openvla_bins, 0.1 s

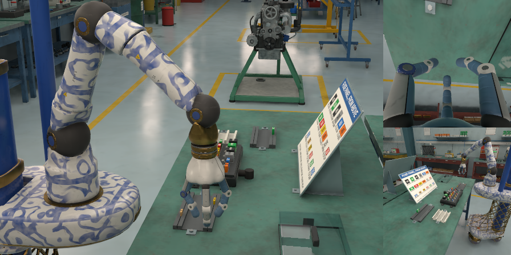R 35 203 1253, 4 95 31, 86 13 -50, 41, tips 0 -29 146, 25 14 146, -25 14 147. Base. Camera 705, -1 -95 -32

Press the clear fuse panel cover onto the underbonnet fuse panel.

146 128 127 127 121 124 74 128 128 128 128 128 128 128 128 128 128 128 128
